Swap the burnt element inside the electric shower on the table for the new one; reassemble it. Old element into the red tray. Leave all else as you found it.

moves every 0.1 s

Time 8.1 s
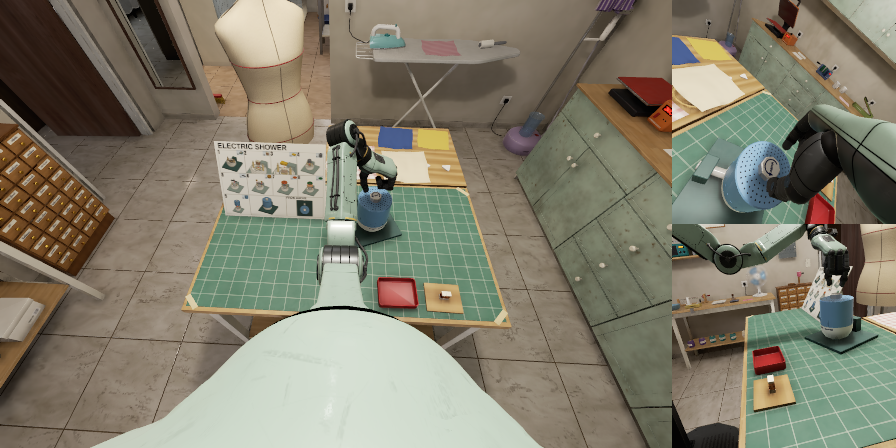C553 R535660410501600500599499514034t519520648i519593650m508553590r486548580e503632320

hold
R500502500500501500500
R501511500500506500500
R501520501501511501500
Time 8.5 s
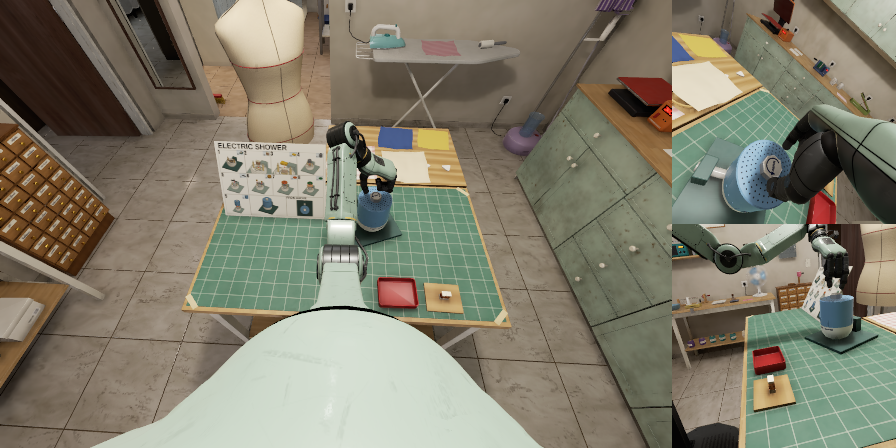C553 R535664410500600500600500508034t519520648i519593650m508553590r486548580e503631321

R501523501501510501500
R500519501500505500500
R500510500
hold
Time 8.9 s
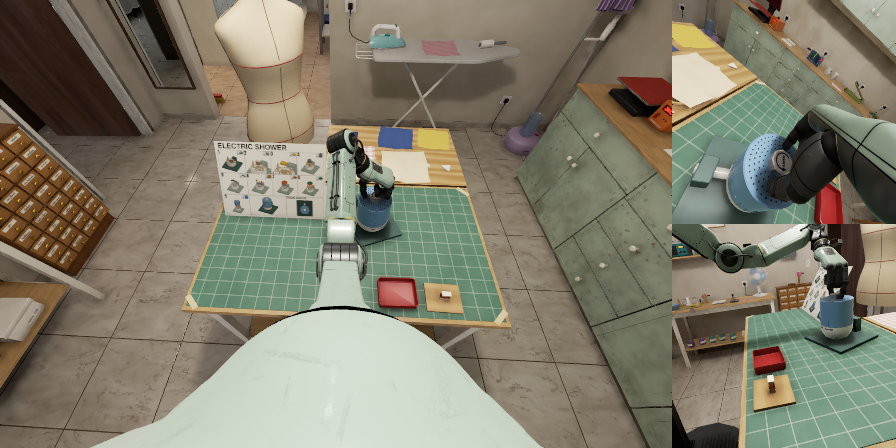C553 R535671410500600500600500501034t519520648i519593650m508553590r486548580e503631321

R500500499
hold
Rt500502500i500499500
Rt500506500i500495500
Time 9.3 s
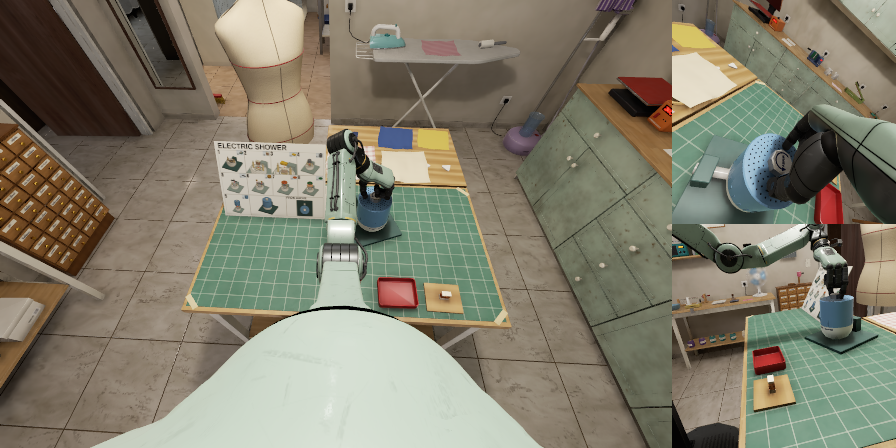C553 R535671410500600500600500501033t520520648i520592650m508553590r486548580e503631321

hold
R500500500500499500500i500495500
Rt500503500i500495500
R500500500500499500500t500503500
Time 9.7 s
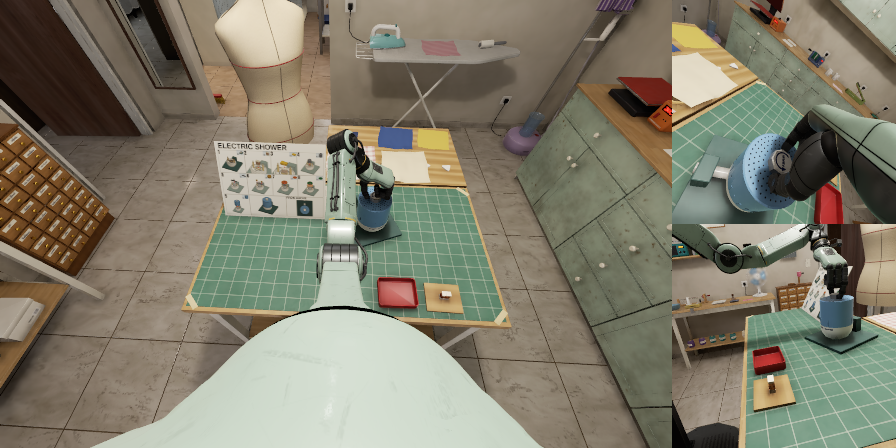C553 R535671410500600500600500502024t520526648i520587650m508553590r486548580e503631321

R500500500500498500500t500503500i500496500
Rt500503500i500501500
R500500500500498500500t500505499i501493499
R500500500500495500500t501520495i503479495m500500497r500500497
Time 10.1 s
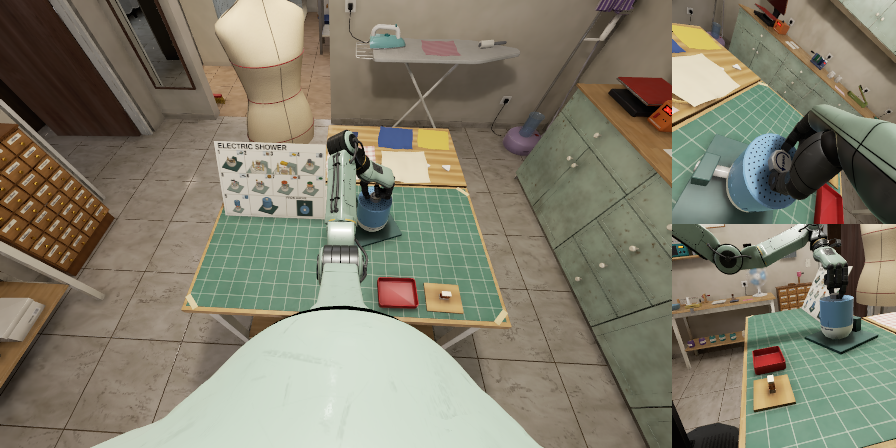C553 R535671410500600500600500506022t520528648i520586650m508553590r486548580e503632320

R500500500500490500500t503534489i506465488m500499496r500500496
R500499500500484500500t503538487i506462486
R500499501500478500500t502538486i506461485m500500496r500500496
R500499501500470500500m500500496
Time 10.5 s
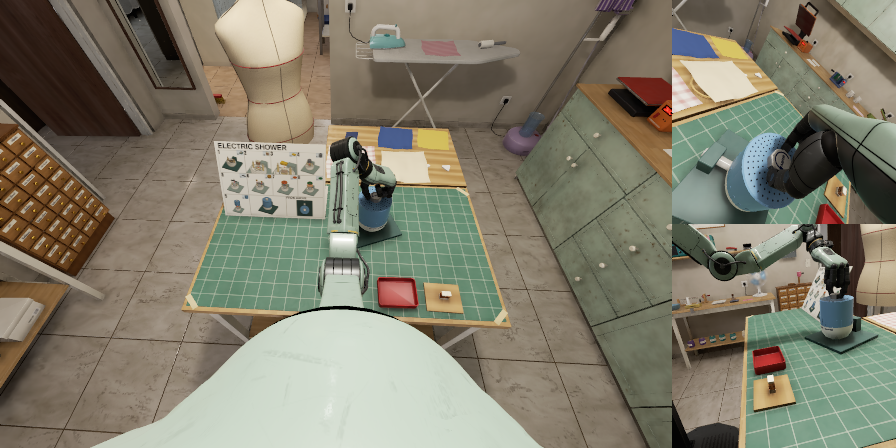C553 R535671410500600499594500533018t525530648i523584650m508552584r486549575e504637315

R500500502501463501500m500500496r500500497
R499500504501461501500m500500496r500501497
R499500502501462500500
R500500501501463501500t512538486i496464485m500500496r500501497
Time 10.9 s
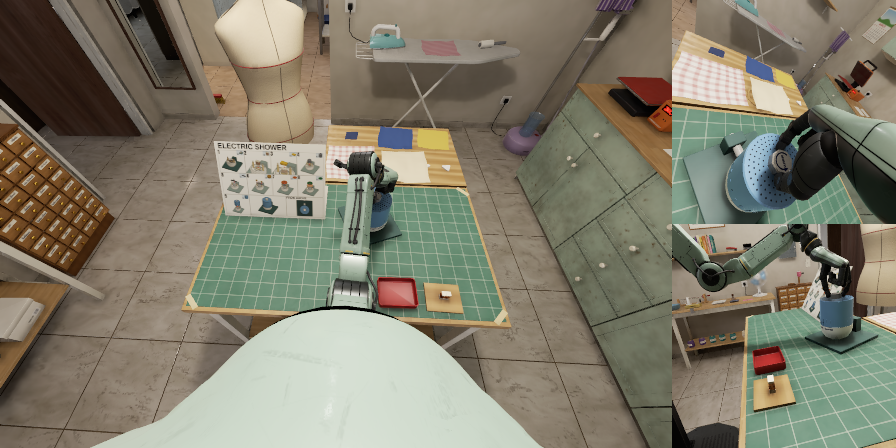C553 R535671410501600500561499579016t511531647i531581650m508552580r486549571e508644305

R500500501500464501500t515538486r500501497
R500500501500464501500t516538486m500501497r500501497
R501500500500464501500
R501500500500465501500i507464486r500502498
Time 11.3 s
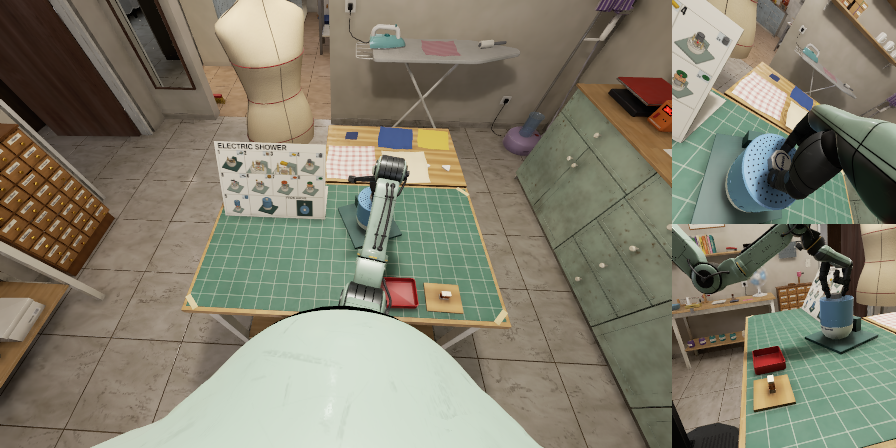C553 R535670410500600500510500600019t524529649i520582650m508553577r486551568e515645303

R499500500500465501500
R498500500500465500500
R498500500500464500500t501539486m500501499
R498500500500463501500
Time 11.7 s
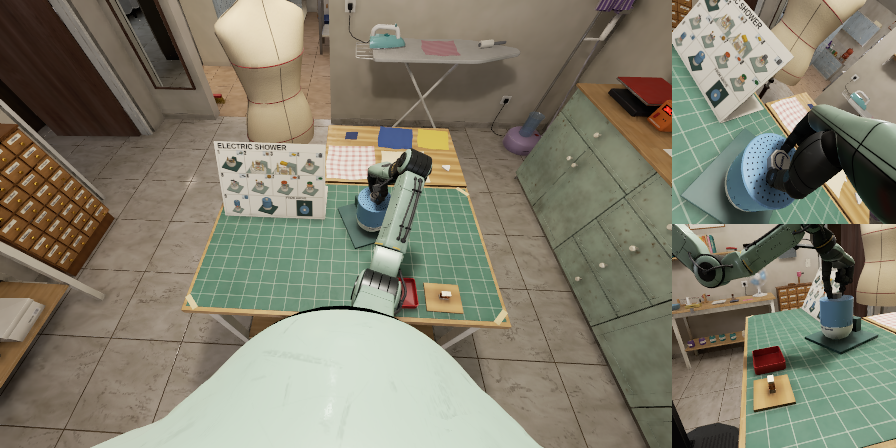C553 R535670410501600500456501590020t525529649i520582650m508554576r486552567e523640308

R498500500500463501500
R499500500500463501500
R499500499500465501500
R499500499500468501500t500539486
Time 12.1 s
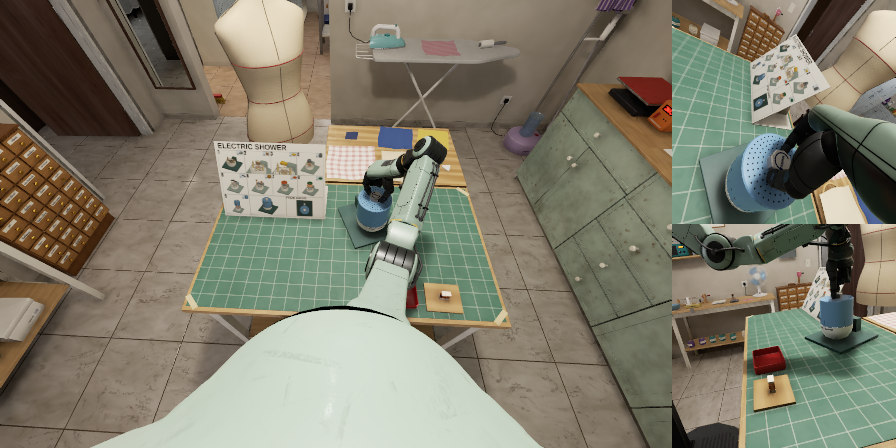C553 R535670410500600500415500553020t524529649i520582650m508554576r486552567e530628318

R499500499500471500500
R499500499500476500500
R499500500500483500500
R499500500499487500500
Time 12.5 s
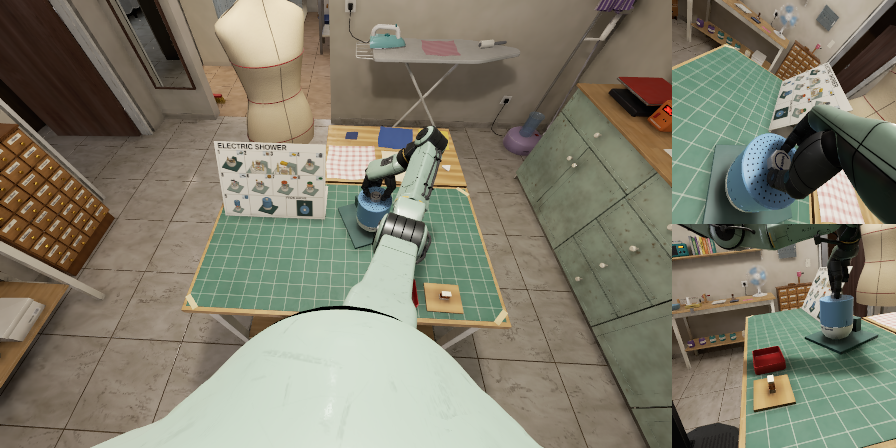C553 R535670410500600500403500523020t524529649i520582650m508554576r486552567e533614328

R499500500500488500500
R499500500500489500500
R499500500500489500500t500539486
R499500500500489500500
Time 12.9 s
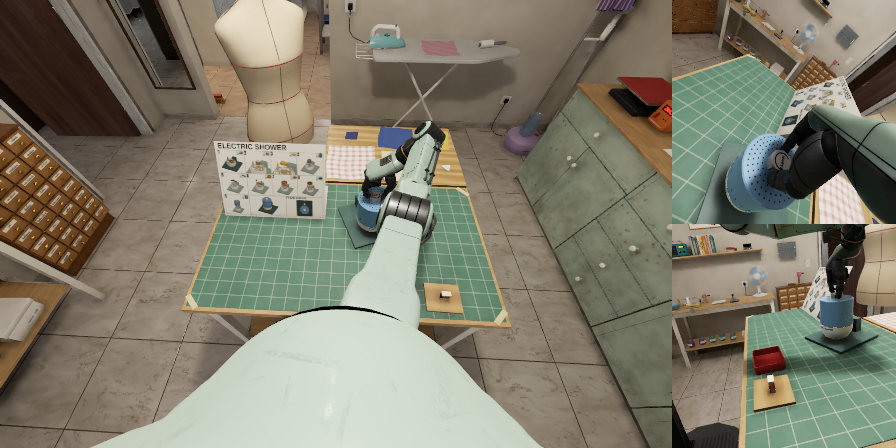C553 R535670411500600500400500505020t523529649i520582650m508554576r486552567e534604334

R499500499500491500500
hold
hold
hold
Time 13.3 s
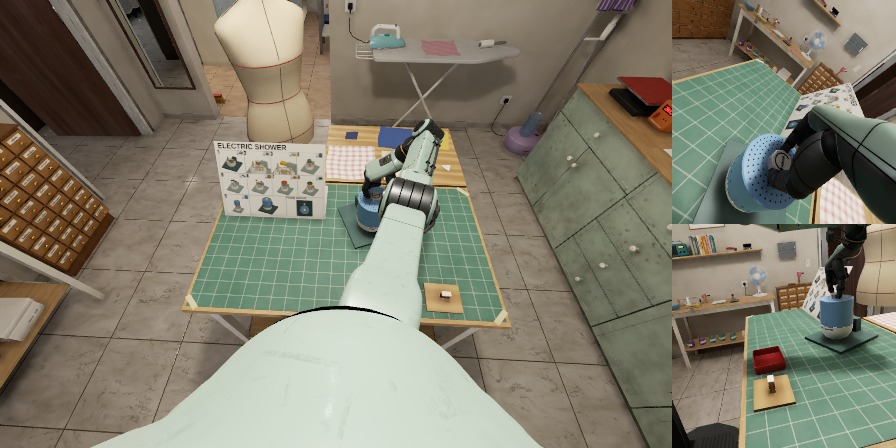C553 R535670410500600501400500498020t523529649i520582650m508554576r486552567e535597337

R500499500t499520495i503480495
R501499500500502500500t501500500i500499500
R501498500t500499500i500501500
R501497500500503500500
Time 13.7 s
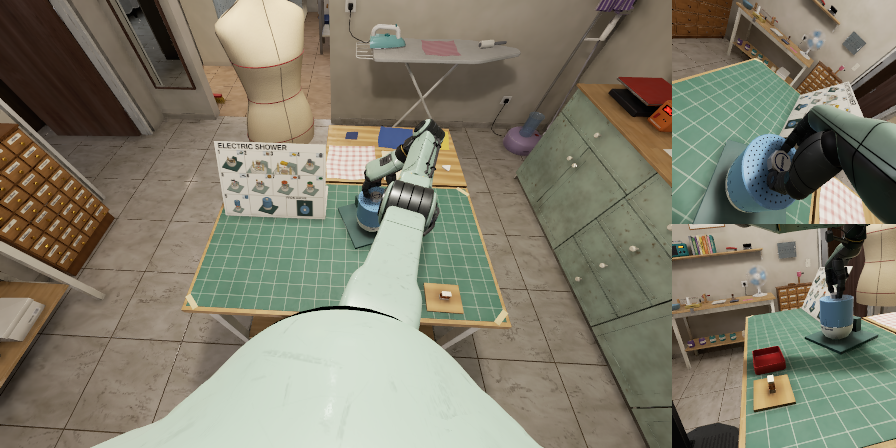C553 R535670410500600501400500500024t522526649i520585650m508554576r486552567e535599336

R501497501500507500500t500500499i500500499
R501499500500512500500i500500499
R501500500500514500500t500496500i500504500m500500501r500500501
R500500500500515500500t499493500i500507500m500499506r500498505
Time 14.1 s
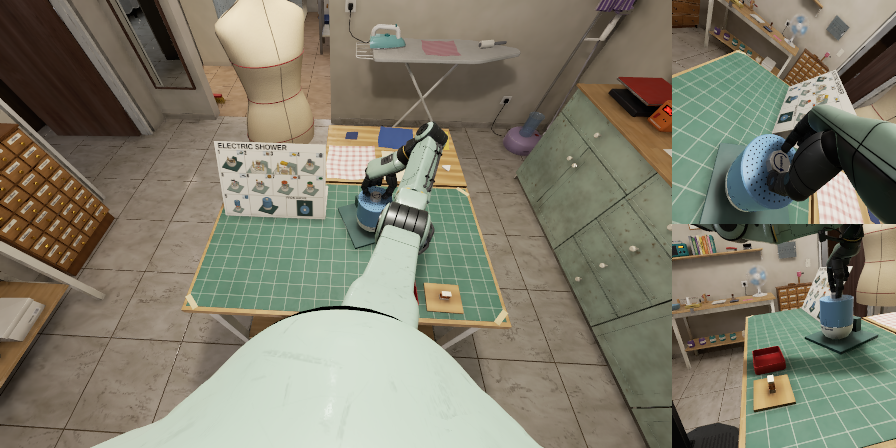C553 R535669411500600500402500518026t522525648i520587650m508554576r486552567e534609331

R500500500500515500500t498495500i500507500m500499507r500496508
R500501499500517500500t498498500i500503500m500500507r500497508
R500501500500523500500i500499500m500500507r500499507
R500501500500527500500t499501500m500499506r500500505
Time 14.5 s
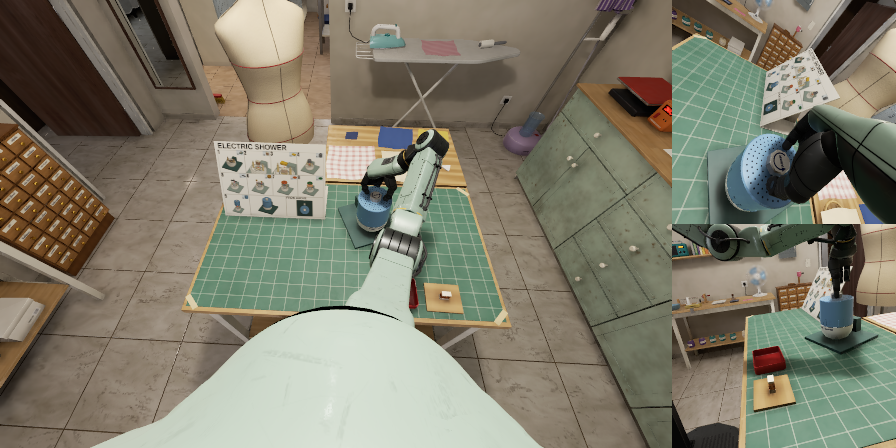C553 R535669410500600500412500548032t520521648i520591650m508553586r486549577e532621323

R500500500500531500500m500499505
R499500500501535500500
R499501500501537500500
R499501499500538500500
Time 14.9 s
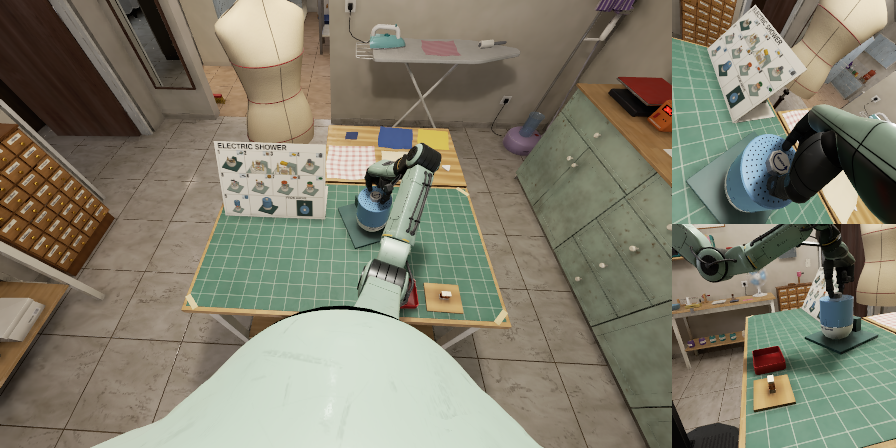C553 R535669410500600500450500587030t520522648i520591650m508552589r486549579e526636312

R500500500500538500500
R500500500500537499500
R500501500500536499500
R499501501500536499500
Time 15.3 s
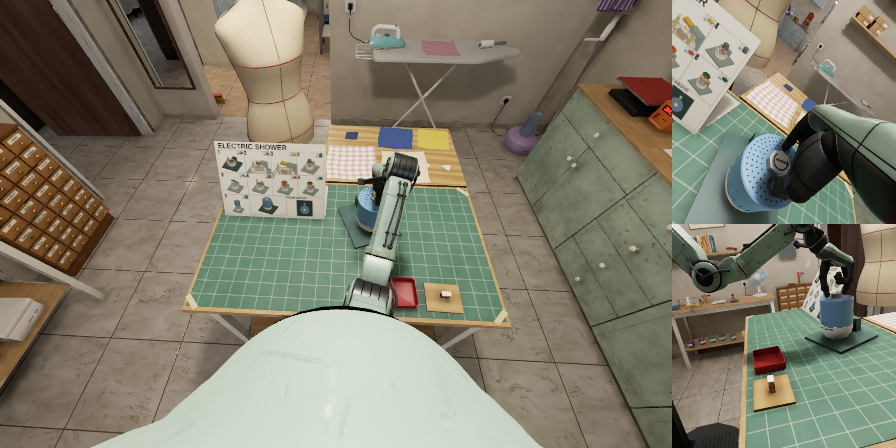C553 R536669410499600500505500600030t520522648i520591650m508552589r486549579e518644304

R499500501500537499500
R500501500500537499500
R500501500500536499500
R500500501499536499500
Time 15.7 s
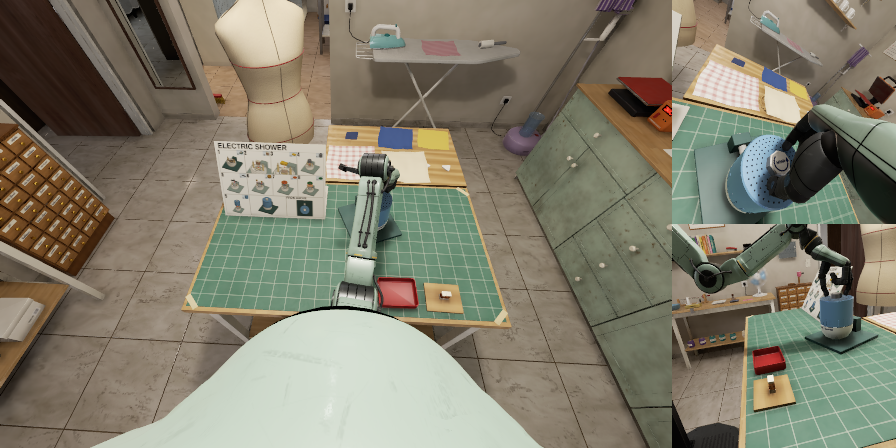C553 R536669410499600501558500582030t520522648i520591650m508552589r486549579e511645303

R500500501499536499500
R499500501499537499500
R499501500498538499500
R500500500498539499500
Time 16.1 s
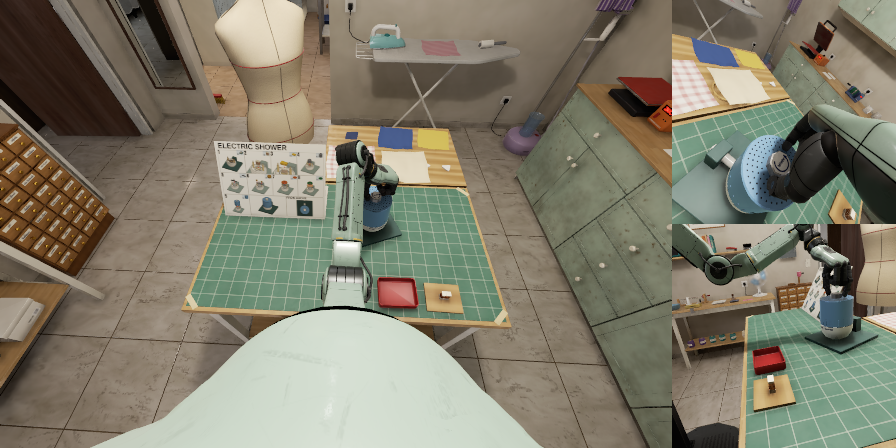C553 R535670410499600501593501536030t520522648i520591650m508552589r486549579e505640311

R500500500499539499500
R499499501499538499500
R499499500498535499500
R500499500498530500500
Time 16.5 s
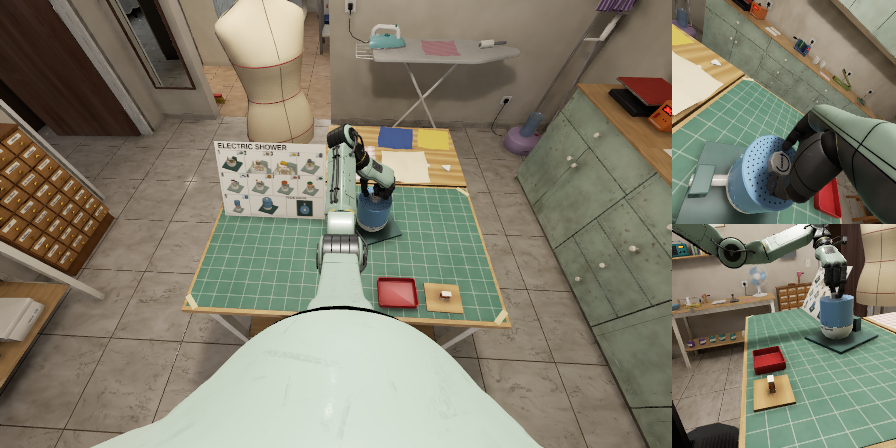C553 R535670410500600501598500481030t520522648i520591650m508552589r486549579e503627325

R500499500499518500500
hold
R500499499499501500500
R500499499
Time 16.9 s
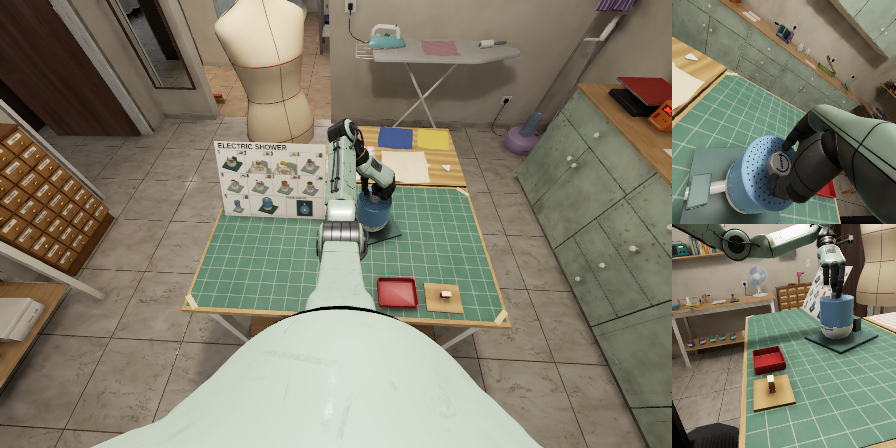C553 R535669410500600500596500471030t520522648i520591650m508552589r486549579e503621330

hold
Ri500499500
R499502500500499500500t500504500i500496500
R499504500
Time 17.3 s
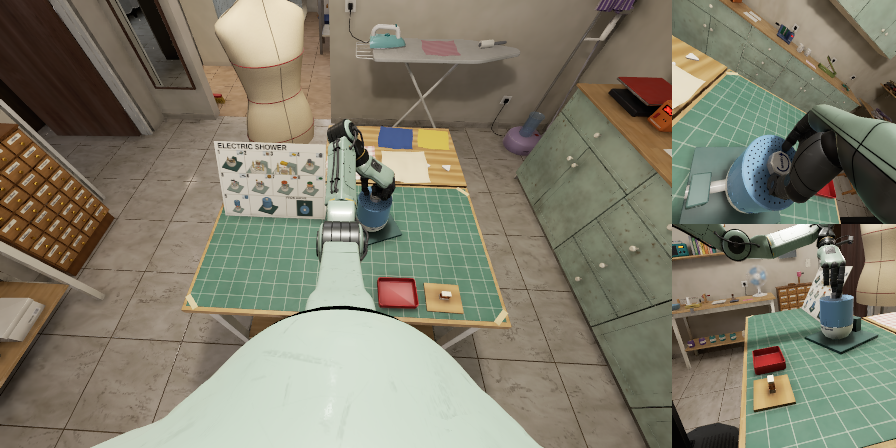C553 R535670410500600500596500471028t520523648i520589650m508552589r486549579e503621329

R499503500500499500500i500496500
Rt499503500i500496500
R500500500500499500500t499503500i500496500
R500500500500498500500i500496500
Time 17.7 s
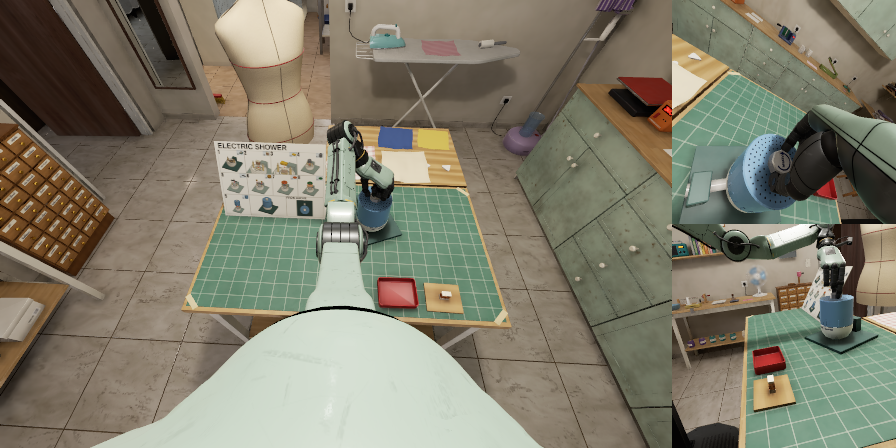C553 R535670410500600500596500473023t519527648i520585650m508552589r486549579e503622329

Rt500503500i500501500
R500500499500497500500t501508498i501491498m500500499r500500499
R500500500500485500500t502518496i503481495m500500496r500500496
R500500500500474500500t502526493i504472492
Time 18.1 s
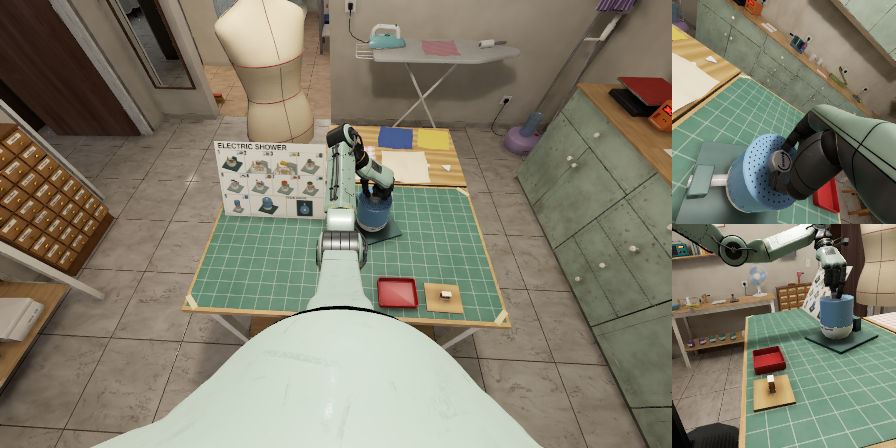C553 R535670410500600499599500489020t520529648i520584649m508552587r486549577e503625326

R500500500501467501500m500500496r500500496
R500500500501463501500t501526493i504473492m500500496r500500497
R500500500500461500500m500500496r500500497
R500500500500461500500m500500496r500501497
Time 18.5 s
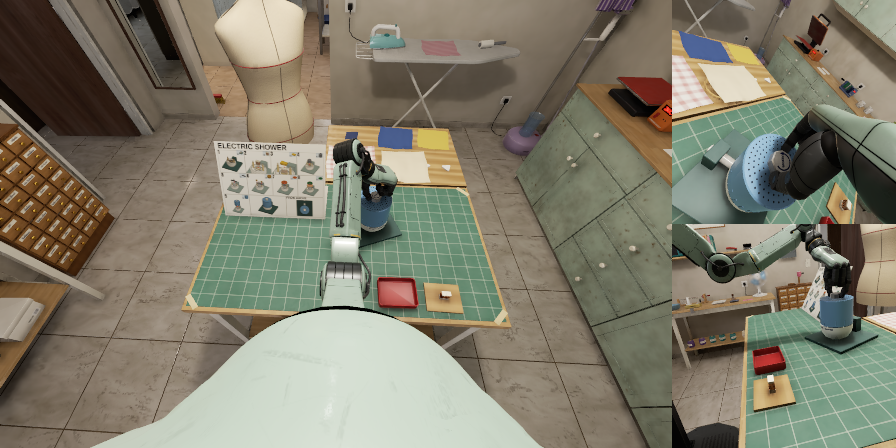C553 R535670410500600499590500545020t520529648i520583649m508552582r486549573e504638313

R500500500501462500500m500500496r500501497
R500501500501463500500
R500501500500464501500m500500497r500501497
R501500500500464501500
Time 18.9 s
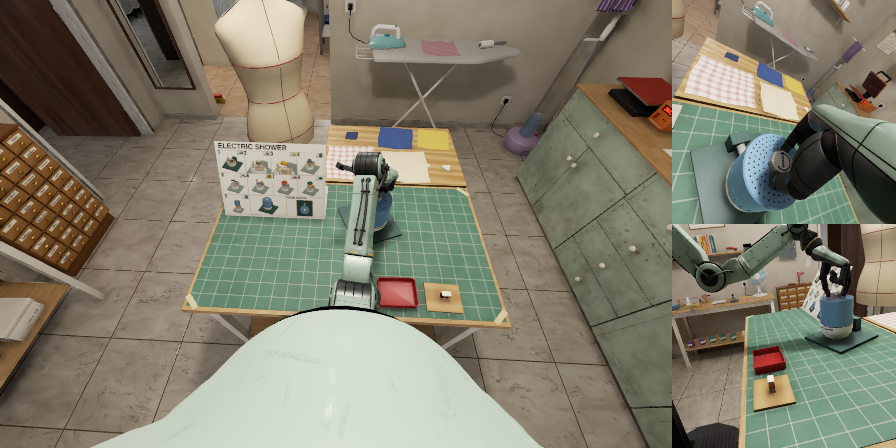C553 R535670411500600499551500586020t520529648i520583649m508553578r486550569e509644304

R501501500501465501500m500501498r500501498
R500501500501466501500
R500501500500465501500
R501501500500464501500
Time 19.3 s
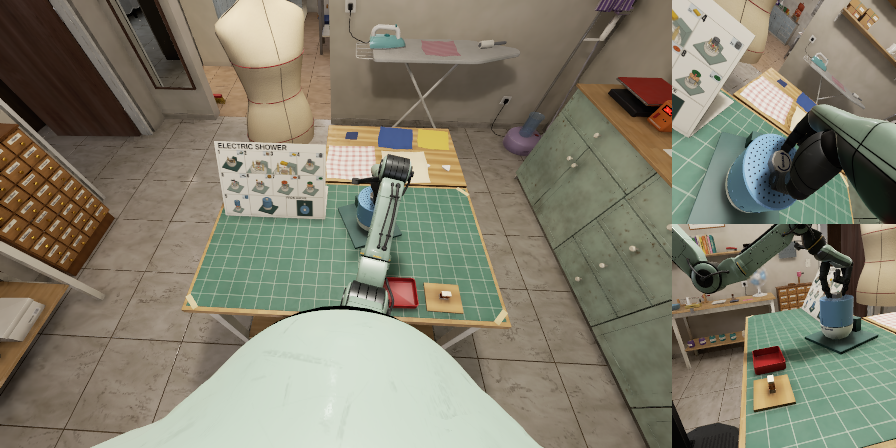C553 R535670410501600500499500600020t520529648i520583649m508553576r486551568e516644303

R501501500500464501500
R501500500499464501500
R501501500499463501500
R501501500500462501500
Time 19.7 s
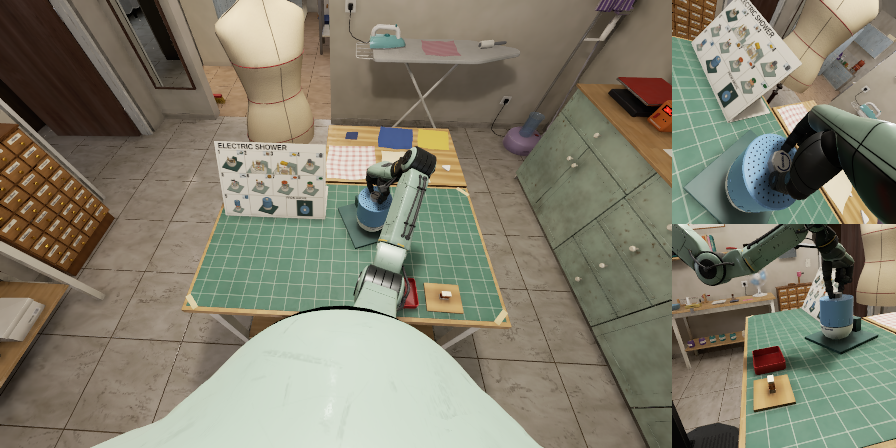C553 R535670410501600501446500584020t520529648i520583649m508553576r486551568e524638309

R501500500499462501500
R501500501499463501500
R501500501499467501500
R500500500499471501500
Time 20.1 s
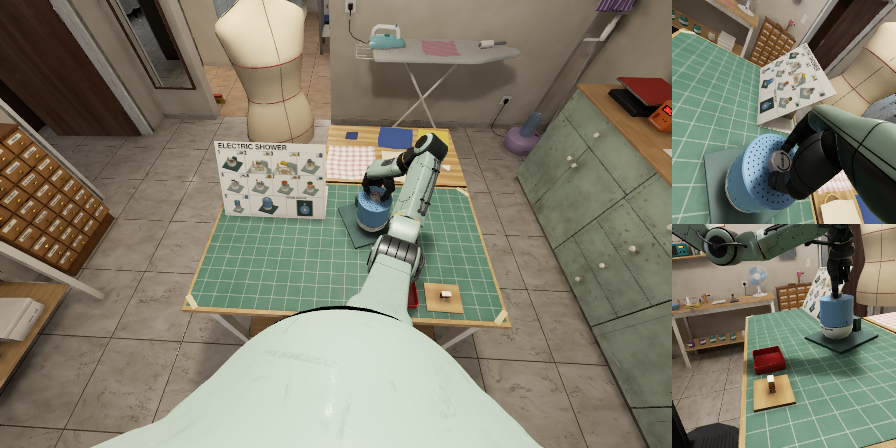C553 R535670410500600501410500544020t521529648i520583649m508553576r486551568e531624321

R500500500499475501500
R500500500499481500500
R500500500499487500500
R500500500499489500500
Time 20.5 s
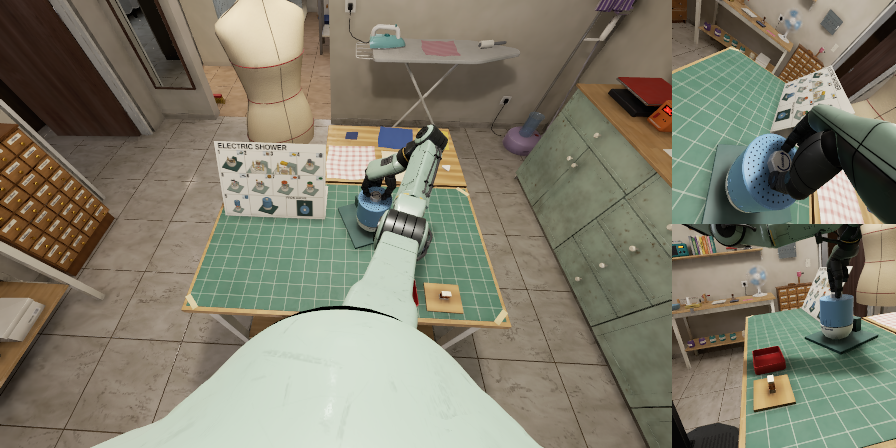C553 R535670410500600500402500519020t521529648i520583649m508553576r486551568e534613329

R501500500500489500500
R501500500500489500500
R500500501499489500500
R500500501499490500500
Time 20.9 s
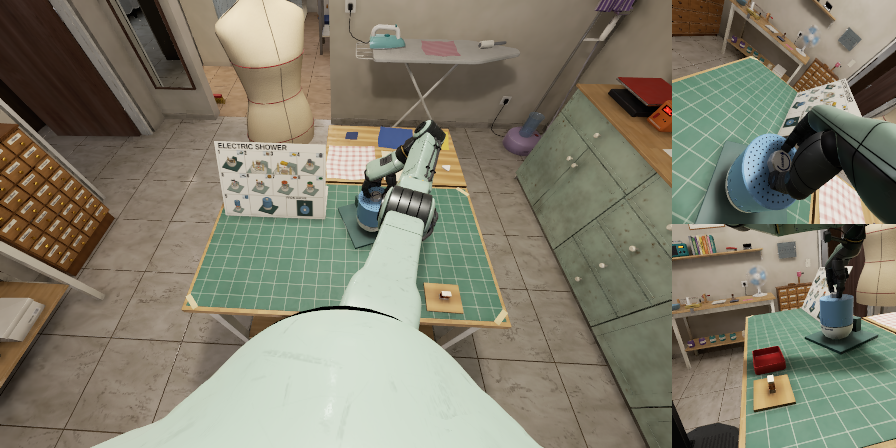C553 R535670411500600500400500502020t521529648i520583649m508553576r486551568e535601335

R500500500500494500500t499527492m500501499r500501499
hold
hold
R500500500499501500500t500518496i503483496
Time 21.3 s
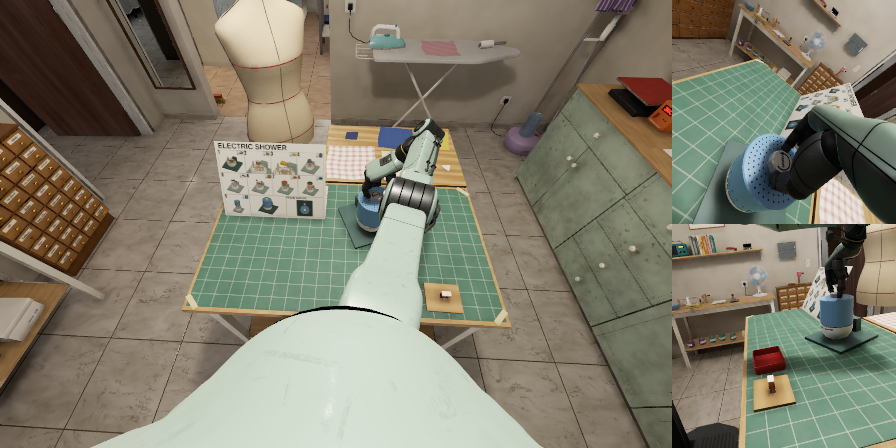C553 R535670410500600501400500499021t520529648i520583649m508554576r486552567e535597337

R500499501t500504499i500496499
R500498501500502500500t501499500i500501500
R500497501500503500500
R500497501500507500500t500499500
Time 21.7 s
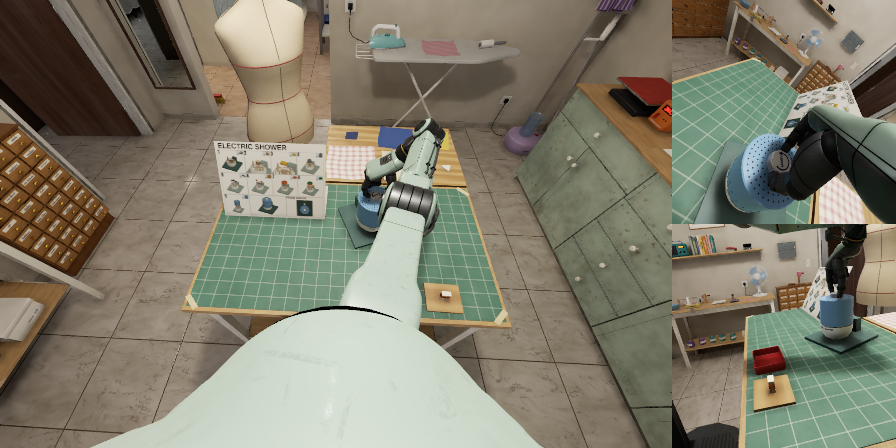C553 R535669411500600500400500503024t521527649i520585650m508554575r486552567e535599336

R500498500500512500500i500501500
R500501498500514500500t500497500i500503500
R500501499500514500500t500496500i500504500
R500501499500514501500t500496500
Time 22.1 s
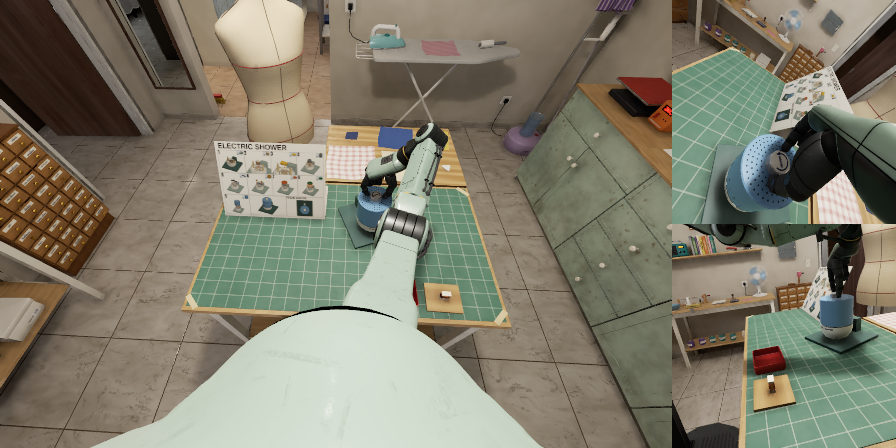C553 R535669411500600500403500523028t520524648i520588650m508554575r486552567e534612330

R500500499500517501500m500498505r500498505
R500500500500523500500m500499507r500499506
R500501500500527500500t499500500m500500507r500499506
R499501500500531500500m500500507r500499507
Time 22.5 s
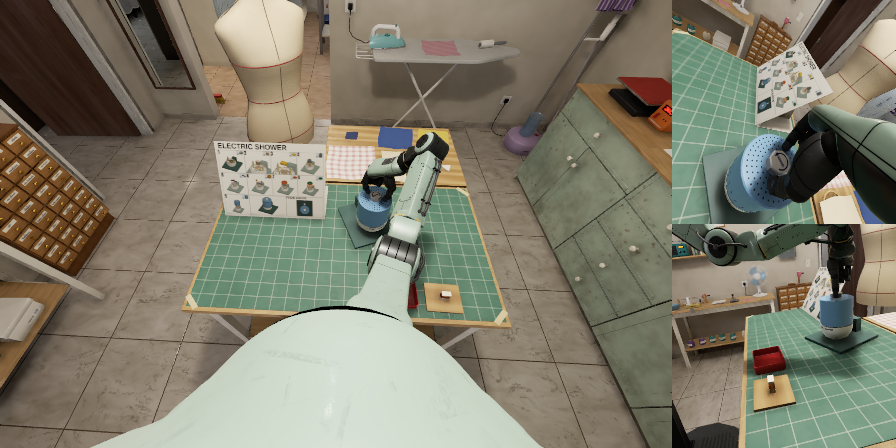C553 R535669411500600500418500557030t520522648i520589650m508554582r486550573e531625321

R499501500500535500500m500500506
R499500500500537500500i500501500m500499506r500498505
R500500500500538500500
R500501500500538499500
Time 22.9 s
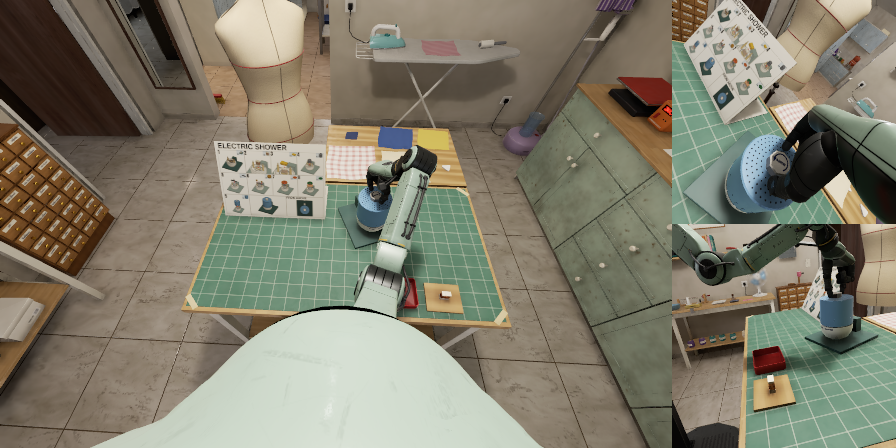C553 R535669411499600500463500593030t519522648i520590650m508552589r486548579e525638309

R500501500500537499500
R499500500500536499500
R499500500500536499500
R500501500500536499500
